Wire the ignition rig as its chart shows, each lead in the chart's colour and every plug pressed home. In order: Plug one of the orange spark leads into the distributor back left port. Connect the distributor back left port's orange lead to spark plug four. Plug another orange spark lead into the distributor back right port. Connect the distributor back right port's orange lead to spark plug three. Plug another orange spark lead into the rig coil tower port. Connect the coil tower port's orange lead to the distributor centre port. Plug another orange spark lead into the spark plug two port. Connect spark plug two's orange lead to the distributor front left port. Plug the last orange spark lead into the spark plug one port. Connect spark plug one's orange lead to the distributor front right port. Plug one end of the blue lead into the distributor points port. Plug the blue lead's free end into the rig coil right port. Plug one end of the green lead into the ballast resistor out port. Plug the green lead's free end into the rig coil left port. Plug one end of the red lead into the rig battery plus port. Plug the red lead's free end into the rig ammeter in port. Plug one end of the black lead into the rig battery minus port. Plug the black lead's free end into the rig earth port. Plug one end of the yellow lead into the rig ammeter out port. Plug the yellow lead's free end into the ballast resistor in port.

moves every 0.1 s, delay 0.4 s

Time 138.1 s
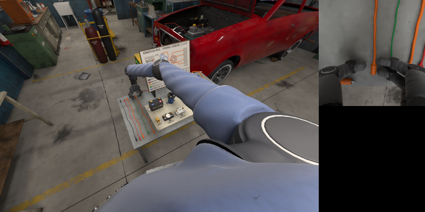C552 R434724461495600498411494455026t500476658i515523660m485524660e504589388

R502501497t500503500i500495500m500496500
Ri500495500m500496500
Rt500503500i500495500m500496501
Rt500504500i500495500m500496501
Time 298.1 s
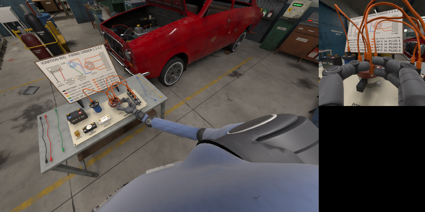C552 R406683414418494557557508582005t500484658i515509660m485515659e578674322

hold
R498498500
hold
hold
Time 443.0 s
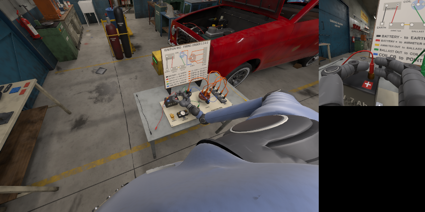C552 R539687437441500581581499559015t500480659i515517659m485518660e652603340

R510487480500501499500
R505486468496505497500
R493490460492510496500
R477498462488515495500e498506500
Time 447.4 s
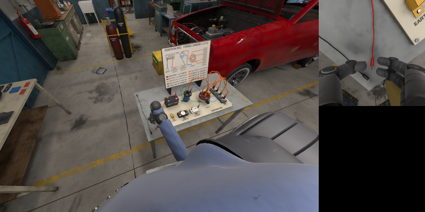C552 R493710367500600500590500457023t500476659i515522660m485522660e554690261

R500512497500499500500
R500524495500498501500
R500526495
R499520497500499500500
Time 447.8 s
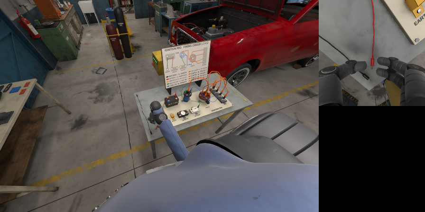C552 R493710367500600500590500457023t500476659i515522660m485522660e554690261

R500515499
R500511499
R500505499
Rt500500501
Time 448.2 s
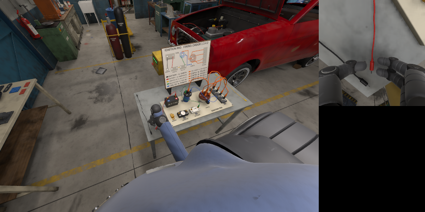C552 R493719366500600500591500459023t500476659i515522660m485522660e555690257

Rm500500501
hold
hold
R500502498t500505501i500496501m500495501
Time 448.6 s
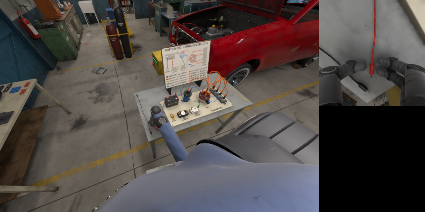C552 R493723367500600500591500459022t500477658i515521659m485522659e556690257

hold
Ri500496500m500495500
R500502498t500503500i500496500m500495500
Ri500496500m500495500
Rt500502501i500496501
Rt500503501i500496501m500496501
Rt500498501i500496501m500501501
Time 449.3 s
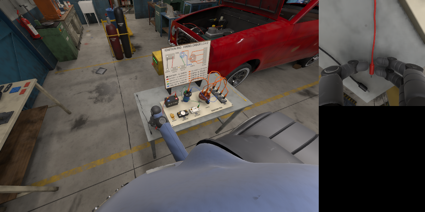C552 R493722367500600500591500459014t500481658i515518659m485517660e556690257

Ri500496501
Ri500496500
Ri500496501
Rt500502500i500499500m500499500
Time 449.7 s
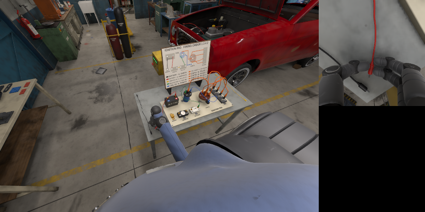C552 R493722367500600500591500459007t500484658i515513659m485513660e556690257

Rt500505499i500498499m500496499
Rt500509496i500496497m500493497
Ri500495497
Rt500508497
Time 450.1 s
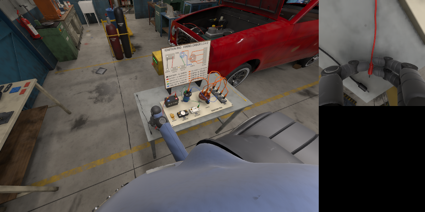C552 R493722367500600500591500459006t500482658i515509659m485513660e556690257

hold
hold
R500490498501499500500t500511494i500491496m500490496
R501478499503497500500t500514492i500488494m500487494
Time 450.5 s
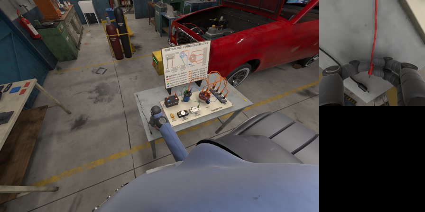C552 R493723367500600500591500459003t500485657i515509659m485511659e556690257

R505471501509491499500t500515491
R508471503515484498500t500514492i500489494
R513479505520480499500t500511494i500490496m500490495
R516487507522478500500t500513493i500489495m500488494
R519492507523479502500t500515491i500488493m500487493
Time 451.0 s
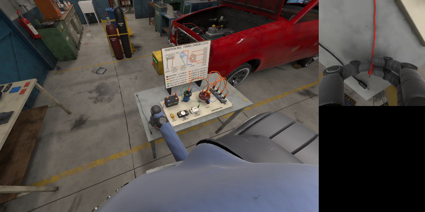C552 R494719366500600502592501461002t500486657i515509659m485511660e557690257

R521492509523480504500t500513493i500489494m500488494
R524490511523480506500
R527487513522482506500t500514492i500489494e570467475
R529483514522485507500m500488493e576460482
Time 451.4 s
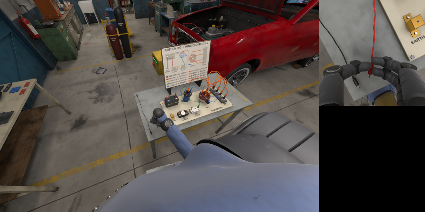C552 R498710369499596527599505487001t500486658i515509660m485511660e580687257

R533479518523487508500t500515491i500488493m500487493e576456485
R535478518522489509500
R536476520522491508500
R535476521523494508500t500516490i500486492m500486492
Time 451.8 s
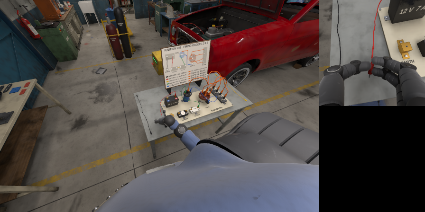C552 R507706375483584552598510516001t500486659i515508660m485510660e608677250

R535478523524496509500
R535480523524498509500
R536481522525499508500e505488475
R535486519526501506500e496496476
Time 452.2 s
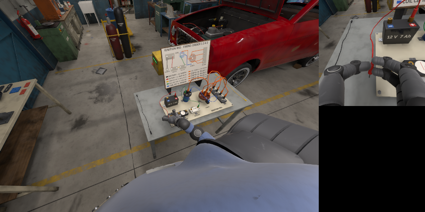C552 R519697383465563570593513535001t500486659i515508660m485511660e633660244

R534492516525502505500
R528500512521503503500
R522505508517503502500
R514510504511503501500
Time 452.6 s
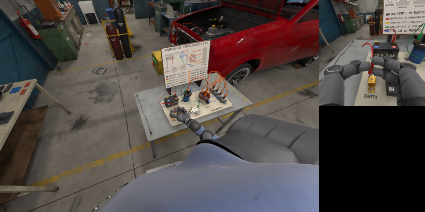C552 R533688392455533583589511544001t500486659i515508661m485511660e640653234

R508513502506502501500i500487492
R503509500503501500500t500514491i500488493m500487493
Rt500512493i500490494m500489494
hold
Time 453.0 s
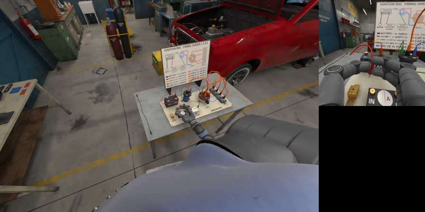C552 R544686398456505590590502544001t500486659i515508661m485511660e636655228

R499499500
hold
hold
hold
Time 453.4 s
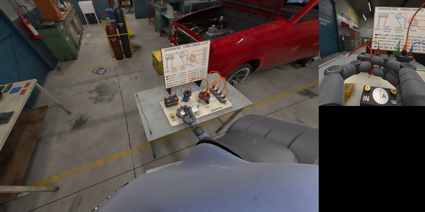C552 R547690398457500590590500543001t500486659i515508661m485511660e633657227

hold
hold
R499500500
hold
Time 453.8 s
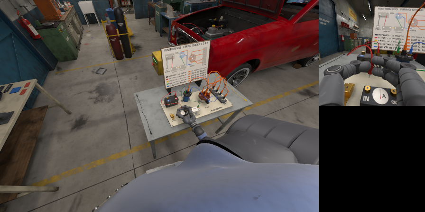C552 R547690399458500591591500542001t500486659i515508661m485511660e632657227

hold
hold
R498502498504500498500
R496506496509500496500
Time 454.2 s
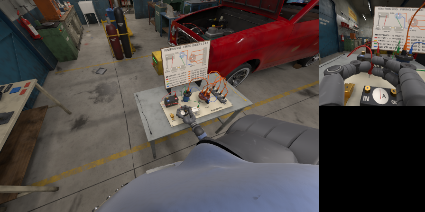C552 R547690399458500591591500542001t500486659i515508661m485511660e632657227

R496509495510500496500t500513492i500489493m500488494
R496509496508500497500i500490494
R498510498505500498500
R498510498503500499500
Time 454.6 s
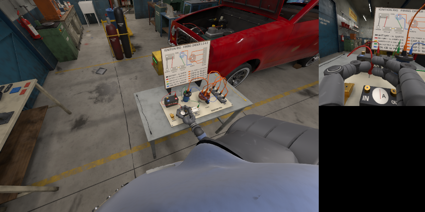C552 R546691398458497591591497542001t500486659i515508661m485511660e632657227

R499506499
hold
hold
hold
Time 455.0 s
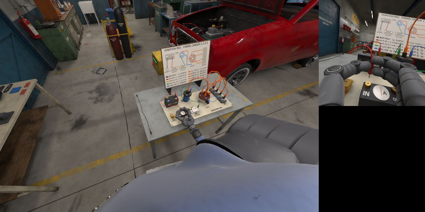C552 R546695397457490590590489541001t500486659i515508661m485511661e628660227

hold
R499503498500500499500
R500507498501500499500
R500507500
R499503503
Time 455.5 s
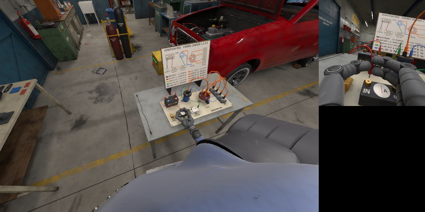C552 R546696397457489590590489541001t500486659i515508661m485511661e627661227

R498502503
R498502502
R498501501
R499502500t500514491i500488492m500487493
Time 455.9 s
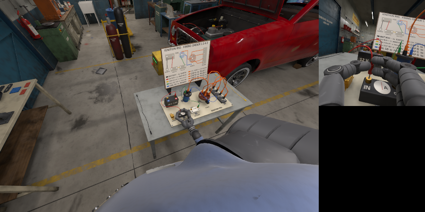C552 R546698397457489590590488541001t500486659i515508661m485511661e626661227

R499503499t500515490i500487491m500486492
R499504499t500517489i500485491m500485492
hold
hold
